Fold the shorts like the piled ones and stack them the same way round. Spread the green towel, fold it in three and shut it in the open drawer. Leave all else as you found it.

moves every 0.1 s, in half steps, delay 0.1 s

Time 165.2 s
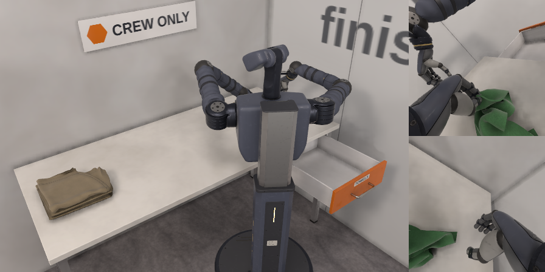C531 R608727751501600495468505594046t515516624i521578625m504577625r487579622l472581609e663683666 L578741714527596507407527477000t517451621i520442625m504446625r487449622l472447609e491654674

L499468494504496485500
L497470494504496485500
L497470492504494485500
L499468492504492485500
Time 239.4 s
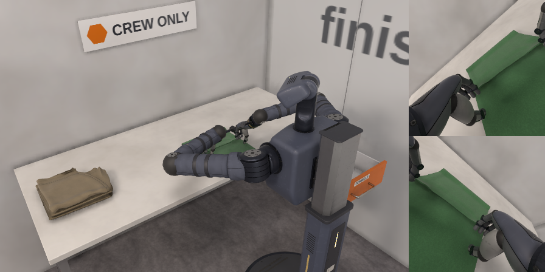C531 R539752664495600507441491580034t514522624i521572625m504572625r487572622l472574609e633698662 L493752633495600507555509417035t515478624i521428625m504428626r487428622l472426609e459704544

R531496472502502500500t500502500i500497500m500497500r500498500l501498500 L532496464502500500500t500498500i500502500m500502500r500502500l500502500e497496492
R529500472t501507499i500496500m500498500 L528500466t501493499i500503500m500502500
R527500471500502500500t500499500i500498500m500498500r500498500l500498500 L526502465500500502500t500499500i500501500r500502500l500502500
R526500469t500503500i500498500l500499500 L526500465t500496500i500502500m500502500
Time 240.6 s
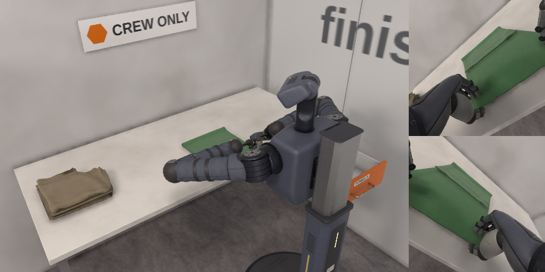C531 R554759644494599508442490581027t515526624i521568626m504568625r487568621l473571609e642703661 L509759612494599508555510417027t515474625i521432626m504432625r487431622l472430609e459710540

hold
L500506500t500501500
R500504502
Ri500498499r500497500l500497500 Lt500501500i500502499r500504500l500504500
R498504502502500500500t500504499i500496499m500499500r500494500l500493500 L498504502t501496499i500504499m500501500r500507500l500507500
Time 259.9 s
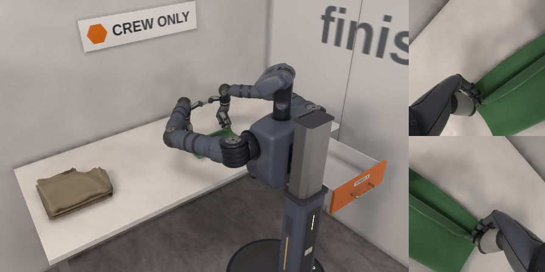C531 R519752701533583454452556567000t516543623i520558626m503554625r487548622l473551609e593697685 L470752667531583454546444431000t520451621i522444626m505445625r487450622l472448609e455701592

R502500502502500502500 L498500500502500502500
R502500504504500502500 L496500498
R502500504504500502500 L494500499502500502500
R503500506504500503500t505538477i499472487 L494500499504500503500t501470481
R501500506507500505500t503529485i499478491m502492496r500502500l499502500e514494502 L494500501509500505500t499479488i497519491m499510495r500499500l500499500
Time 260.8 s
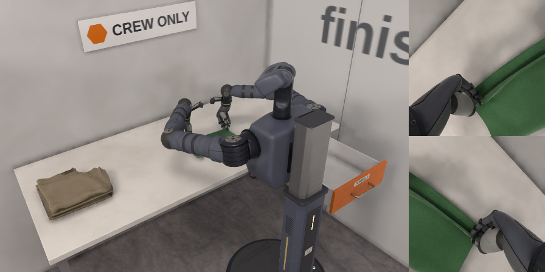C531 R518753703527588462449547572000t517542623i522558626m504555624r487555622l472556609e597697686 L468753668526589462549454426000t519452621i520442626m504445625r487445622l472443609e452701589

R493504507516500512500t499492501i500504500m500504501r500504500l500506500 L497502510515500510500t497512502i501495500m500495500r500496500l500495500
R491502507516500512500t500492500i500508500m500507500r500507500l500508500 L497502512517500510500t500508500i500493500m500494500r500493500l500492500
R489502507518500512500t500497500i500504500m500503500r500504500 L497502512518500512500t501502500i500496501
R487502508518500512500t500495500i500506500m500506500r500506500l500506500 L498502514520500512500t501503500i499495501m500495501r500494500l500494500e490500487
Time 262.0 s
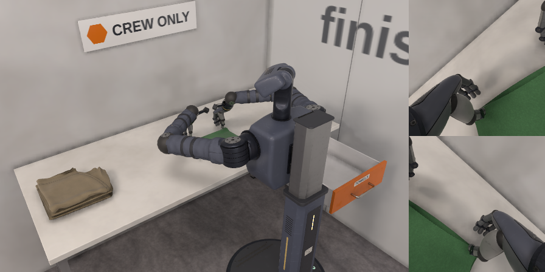C531 R510754711504600495442506581033t515523624i521570625m504571625r487571622l472573609e603698686 L463754679503600496555494417033t515477625i521429625m504430625r487429622l472427609e449703584

R488480516507500507500t501496500i500504500m500504500r500504500l500504500 L488480518507500505500t500503500i500497500m500496500r500496500l500496500
R491470511507500507500i500503500m500503500r500503500 L494470513509500505500t500504500i500497500m500496500r500497500l500497500
R497464506509500505500t500496500i500504500m500503500r500504500l500504500 L497464506509500505500i500497500r500497500l500497500
R503460496509500505500t500496500i500504500m500504500r500504500l501504500 L503460494509500507500t500504500i500496500m500496500r500496500l500496500
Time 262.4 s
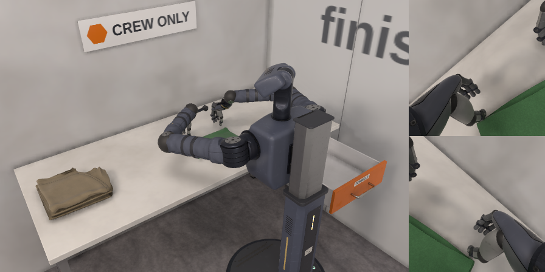C531 R507750715499600501442499581040t515519624i521575625m504575626r487575622l472577609e602697687 L461750683500600501555501417040t515480625i521426626m504425625r487425622l472423609e450702585

R508464487507500505500m500503500 L508462487507500505500e488480483
R507478489i500501500 L507478489
hold
R500500500 L500500500500500500500
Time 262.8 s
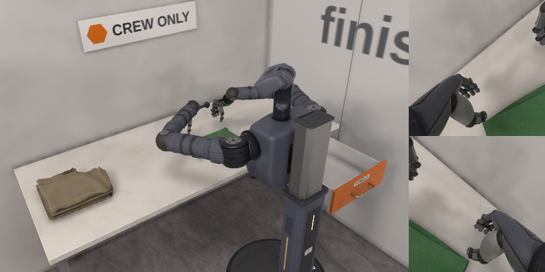C531 R508743714496600506442493581048t515516624i521578625m504578626r487579622l473581609e605695687 L462742682496600506555507417047t515484625i521422626m504422625r487421622l472419609e448699582

R500500500500500500500
hold
hold
L500500500
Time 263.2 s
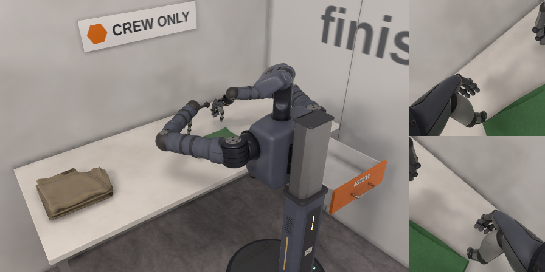C531 R508742714496600506442493581048t515515624i521578625m504578626r487579622l473581609e605695687 L462742682496600506555507417048t515484624i521422626m504421625r487421622l472419609e448699582

R507500489 L507498489
R522496469502502502500e522494501 L522494467502500502500
R535492453e532494502 L532492452
R536492447502500502500e534492502 L536494447502500502500
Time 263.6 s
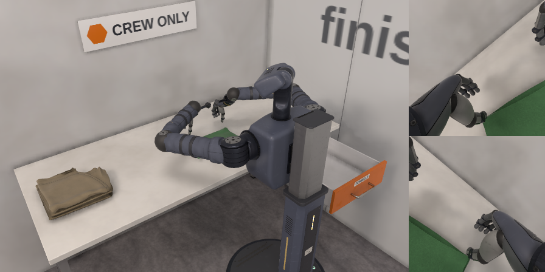C531 R510742711496600506442492581048t515515624i521578625m504579626r487579622l473581609e608694687 L464742679496600507555508417048t515484624i521422626m504421625r487421622l472419609e447699580

R534496449502500502500 L534496449502500502500
R532496452502502502500 L532496452504500502500
R534500451502502502500 L534500451502500502500
R534500451502500502500 L532500452502500502500
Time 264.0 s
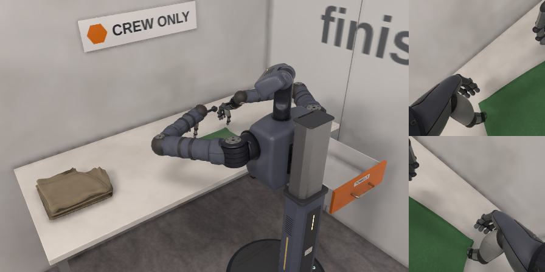C531 R517741700494599509443489582048t515515624i521578625m504579626r487579622l473581609e615694687 L471741668494599510555511417048t515484624i521422626m504421625r487421622l472419609e444700574

R532504452502500502500 L533504454502500502500
R530508452502502502500 L531510456502500502500e494504483
R531516454504502502500 L531516456502500502500e496504486
R531524454 L529522456502500502500e496512484
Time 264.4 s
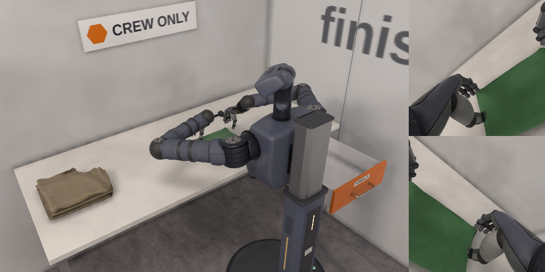C531 R524742689492599511444486582048t515515624i521578625m504579626r487579622l473581609e620695687 L479742657493599512555514418048t515484624i521422626m504421625r487421622l472419609e442701570

R531530454502502500500 L531530456502500502500e499516488
R531532456502502502500 L529534458502500504500
R522526465502500502500 L522526469
R510512483 L510512487
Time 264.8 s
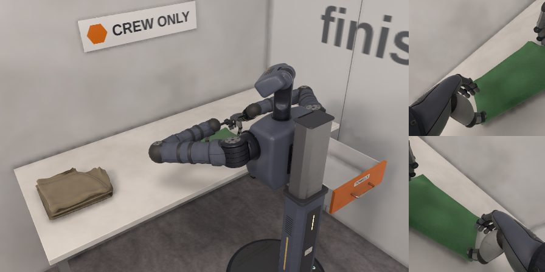C531 R531748679491599514445483582048t515515624i521578625m504579626r487579622l473581609e623699686 L485748648490598515555518418048t515484624i521422626m504421625r487421622l472419609e442704567

L502502498
hold
hold
R500512498500496500500e502498500 L502512500500504500500
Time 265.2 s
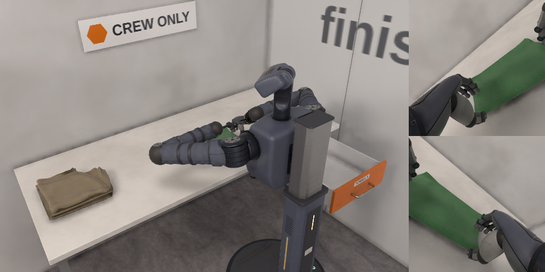C531 R532749677490598515445483582048t515515624i521578625m504579626r487579622l473581609e623701686 L486749646490598515554518418048t515484624i521422626m504421625r487421622l472419609e442706567

R499524494500494500500 L504524498500506500500
R499530492500492500500 L504530498502506500500
R497530492500492500500 L504532498502506500500
R499528494 L504528498
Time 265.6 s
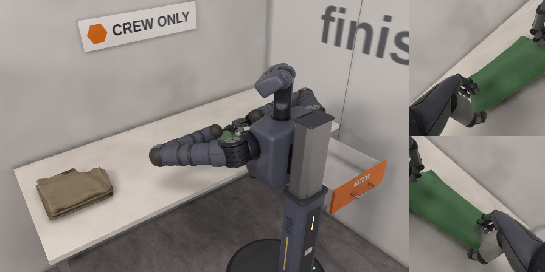C531 R532754676490598514442482580048t515515624i521578625m504579626r487579622l473581609e624702686 L487753646491598515552518416048t515484624i521422626m504421625r487421622l472419609e442708565

R500524498500498502500 L502524498
R500520500 L500520500
R500518500t500501500m500499500r500497500l500497500 L500516500t500498500i500501500r500502500l500502500
R500510500502500500500t500506500i500497500m500498500r500494500l500494500 L500508502t501494500i500503500m500501500r500506500l500506500
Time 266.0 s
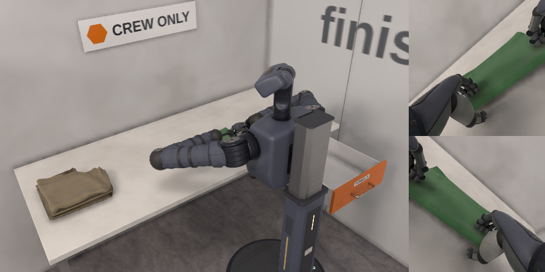C531 R532759675489598514440482578048t515515624i521578625m504578626r487579622l473581609e624705685 L487759646491598516550518415048t515484625i521422626m504421625r487421622l472419609e442711564

R498504502502500500500t501513498i500494499m500496499 L498504502502500502500t501488498i500505499m500502499
R497504504502500502500t502524495i500488498m500493498r500496500l500496500 L498504504t502480496i499510498m500505499
R498504504502500502500t502525493i500486497m500492498r500496500l500497500 L498504504502500502500t501481495i499511498m500506499r500503499l500503500
R500502502502500502500t501517495i500488498m500493499r500496500l500496500 L498500502504500502500t501481494i500512498m500507499r500503500l500503500
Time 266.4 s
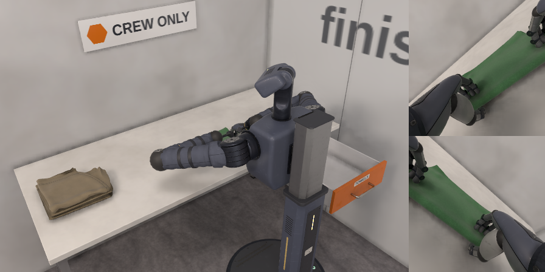C531 R531760676488598516440480578030t516528622i521572624m504574624r487573622l473575609e624706685 L487760646490598517550520416032t516472623i521427625m504424624r487427622l472425609e442712564

R498502500502500502500t500507499m500494500r500495500l500495500 L498500502504500502500t500491498i500508499m500506500r500504500l501505500
R498502502504500503500t499500502i500495500m500495500r500495500l500494500 L498502502502500504500t500497500m500505500r500505500l501505500
R498502504504500503500t499497502r500495500l500495500 L498502504502500504500t500501502r500505500l500505500
R498500504504500503500t499496502i500498500m500497500r500495500l500495500 L498502504504500502500t500503502i500503500m500503500r500505500l500504500
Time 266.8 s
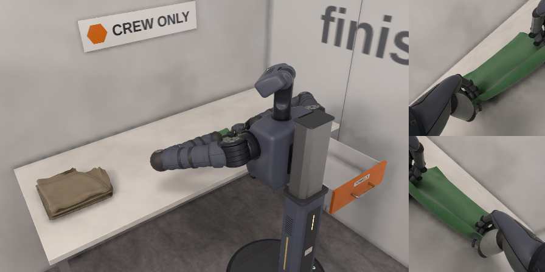C531 R531760676486597518441477577009t517542620i521564624m504567624r487567622l473569610e624707685 L486760647488597520550523416010t516458619i521435624m504431624r487431622l473430609e443712564

R496502502504500503500t499496502 L497504504504500502500t500501501i500503500
R496502502504500503500t499496502i500500501m500499501r500497500l500497500 L496504502504500503500t499499500i500504500m500503500r500503500l500502500
R498502504504500503500t500499500i500498500m500499500 L496502502506500503500t500496499i500505499m500503500l500502500
R498502504504500503500t500506498i500495499m500497500r500498500l500498500 L498502504506500503500t500492497i500507498m500504499r500502500l500502500
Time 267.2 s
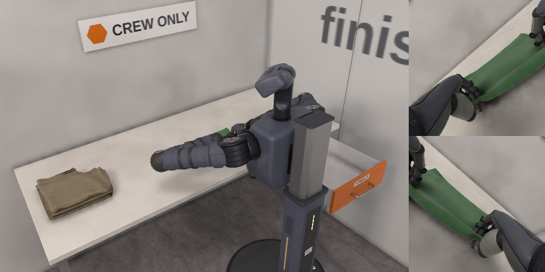C531 R530760677484596522441473576012t516536622i521563624m504565624r487563622l473564610e624708685 L486760648486596523549527417011t517461621i521436624m504434624r487436622l473434609e443713563

R498502502505500505500t500505499i500496499r500498500e500498500 L498504504506500503500t500493498r500502500l500502500
R498502502504500503500t500503500i500498500m500499500e498498500 L498504502504500503500t499497499i500504499l500502500
Rt500500501i500499500l500499500 Lt499499501m500502500
Rt500499500m500499500r500498500l500498500 Lt499501501i500503500m500501500
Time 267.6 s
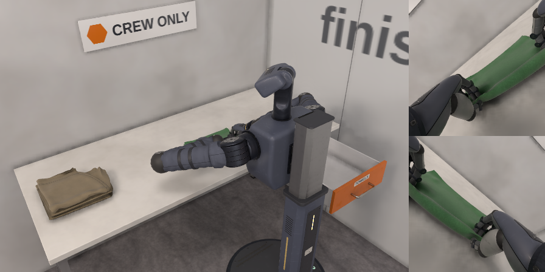C531 R530760678481595525442468575010t516537622i521561624m504563624r487560622l473562610e624708685 L486760648484595527548532418008t517459621i521437624m504435624r487438622l472436609e443714563

Rt499498501 Lt499501501i500502500r500501500
Rt499497501i500500501 Lt499502501r500502500l500501500
Rt499500500i500499500 Lt499500500i500503499m500502500
R498502502504500503500t500505499i500497500m500498500 L498504502504500502500t500495499i500505499m500503500l500501500
R498502502509500507500t501510497i500495498m500497499r500499499l500499500 L498502502509500505500t500489496i500507498m500504499
R498504502509500509500t502517494i499491497m500495499 L496502502511500507500t502479491i499512496m500507498r500501500l500501500e502504500
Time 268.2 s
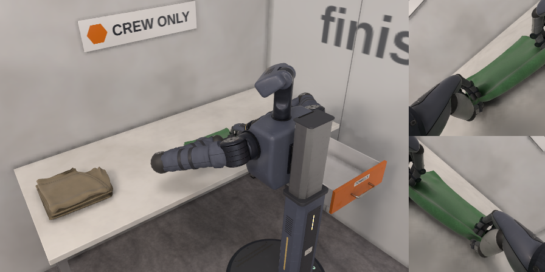C531 R530760678480594527442467575011t516535623i521561625m504562624r487559622l472560609e624708684 L486760648483594529548533419010t516462623i521438625m504436625r487440622l472438609e443715563

R498502504509500509500t503525489i499486495m500493498r500498500 L497504504511500507500t503471485i499518493m500510496r500502500
R498500504509500507500t504530485i499483494m500492497l500499500 L497502504511500507500t504470483i499521492m500510496l500501500
R498500504507500505500t504528486m500492497 L496502502509500505500r500502500l500502500
Rt503526487i499484494r500498500l500498500 Lt503474486i499521492m501508497
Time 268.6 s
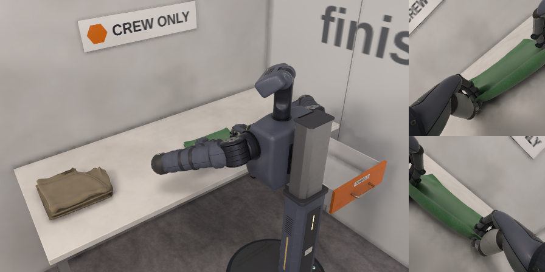C531 R529760679474591533445458572004t516540622i521559624m504559624r487558622l472559609e625711684 L485760649479591537546542422002t517456621i521438625m504440624r487441622l472439609e443716562

Rt503523489i499485495r500497500l500498500 Lt502477488i499520493r500502500l500502500
Rt503521490i499486495m501493498l500498500 Lt502479489i499519493r500502499l500502500
Rt503525488i499484494m501492497 Lt502477488i499521492m500508497r500503499
Rt503526487i499483493r501498499l500499500 L498502500t502476487
R498500500t505536479i499478490m500489495 Lt504469481i498525489m500511495l500501500
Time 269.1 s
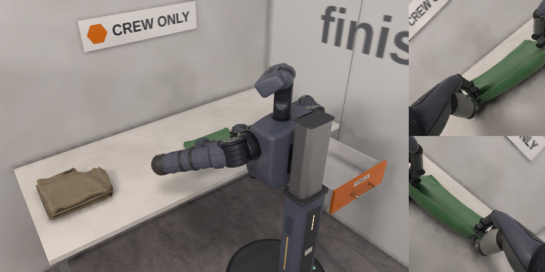C531 R529760679473590534445456571004t515540623i520559625m504558624r487556622l472556609e625711684 L485760650478590539545544423001t517456621i522438626m504441624r487444621l472442609e443716562

Rt506537478i499477490m500488495 Lt504468480i498526489
Rr500498500l500499500 L498500500
R500498500t505537477i497476489 Lt504468480
R500498500502500500500t505538477m501487495r500497499l500498500 L498500500i502528489m501511496l500501500
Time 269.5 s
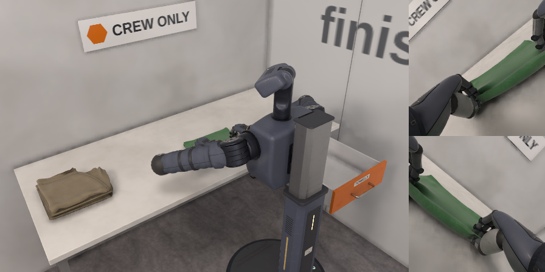C531 R529760679473590534445456571003t517540623i523558625m503558625r488555622l472556609e625711684 L485759650478590538545544423000t515454621i516437626m503442624r487445621l472443609e443716562

Rr500497499 Li503528488
Rt506538477 Lt505468479m502511495r500502500
Ri500475489 Lt503467479i497528487m502511495l501501500
Rm502487494
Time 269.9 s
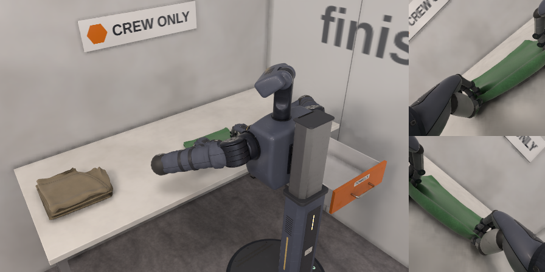C531 R529759679473590535445456571002t515541623i519559625m503557625r487554622l472554609e625711684 L485759649478590538546544423000t519454621i524438626m504443625r487446621l472444609e443716562

Rt506539477r500498500
Rt506539476i498474488r500497500l500499500 Lt503467479i497529487l500501500
hold
Rt505540476 Lm500511495
Lr501501500
hold
Rm500486493 Lm501512495
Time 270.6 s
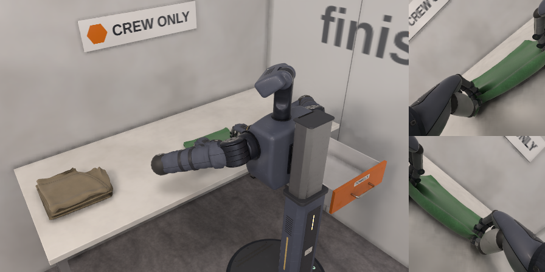C531 R529759679473590535445456571002t516541623i522558626m505557626r487553623l472553609e625711684 L485759650478590538545544423000t518454621i521437626m504443625r487447621l473446609e443716562

Rl501499500 Li498530487r500501500
R498502502t505540475
Lt504466478l500501500
Lm501512494r500501500
